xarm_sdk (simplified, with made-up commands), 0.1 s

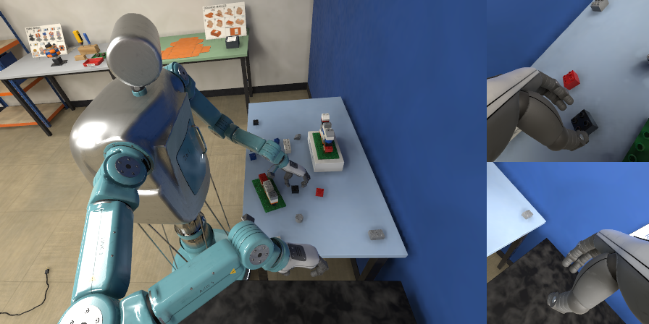R 454 -360 290, 0 0 -100, 99 15 0, 47, tips 15 16 124, 21 78 125, 4 78 125. L 493 110 46, 0 0 -100, -100 -1 0, 48, tips 15 -16 124, 21 -78 125, 4 -79 125. Base. Camera 402 -613 926, -12 70 -70, 99 6 -11
right.set_servo_cartesian([453.6, -360.0, 290.0, 179.8, 0.1, 98.7])
right.set_gripper_position(419)
right.move_thumb(15.3, 15.9, 123.9)
right.move_index(20.9, 78.1, 125.1)
right.move_middle(3.6, 78.4, 125.0)
left.set_servo_cartesian([492.6, 110.2, 46.0, 179.9, 0.0, -89.7])
left.set_gripper_position(421)
left.move_thumb(15.2, -15.7, 124.5)
left.move_index(20.9, -78.1, 125.2)
left.move_middle(4.3, -78.6, 125.0)
base.move(0.0, 0.0, 0.0)

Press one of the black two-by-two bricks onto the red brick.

right.set_gripper_position(421)
right.move_thumb(15.4, 15.7, 123.9)
right.move_index(20.9, 78.2, 124.6)
left.set_servo_cartesian([491.0, 109.6, 30.7, 180.0, 0.0, -89.6])
left.set_gripper_position(418)
left.move_thumb(15.3, -16.2, 124.5)
left.move_middle(4.5, -78.3, 125.0)
base.move(0.1, 0.0, 0.0)
